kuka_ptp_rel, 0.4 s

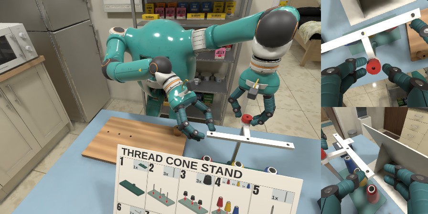R joints 103 3 -46 60 47 -54 109, 596 311 1058, 49 69 -53, 82 -57 1, 34, tips 0 -26 146, 12 25 147, -12 25 147. L joints 130 84 -101 77 -69 96 -93, 525 423 1079, -1 1 -100, -33 -94 -1, 28, tips 0 23 145, 12 -22 146, -12 -22 147. Torso joints 434. Base. Camera 962 313 1409, -75 -27 -60, -30 95 -4

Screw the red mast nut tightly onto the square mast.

L: PTP_REL {A1 2.22, A2 -0.64, A3 -3.46, A4 -0.48, A5 1.23, A6 -0.94, A7 46.15}
L: GRIP(29.2)
